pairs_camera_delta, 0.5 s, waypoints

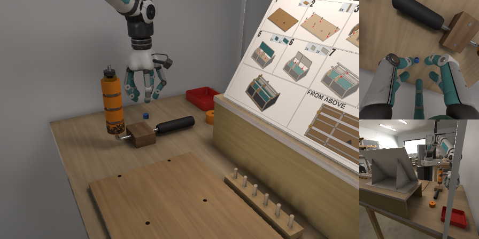R -110 -79 960, 1 89 45, -100 0 1, 49, tips 0 -31 147, 31 -10 147, 19 27 147, -19 27 147, -31 -10 147. Base. Camera 455, 0 -89 -45

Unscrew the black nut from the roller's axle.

position x=-18 y=-21 z=-29 rotation rx=+0.2 ry=+18.4 rz=+9.3 grip=-17 thumb thumb_x=+0 thumb_y=+9 thumb_z=-3 index index_x=-13 index_y=+4 index_z=-5 middle middle_x=-8 middle_y=-11 middle_z=-5 ring ring_x=+8 ring_y=-10 ring_z=-5 little little_x=+13 little_y=+4 little_z=-5
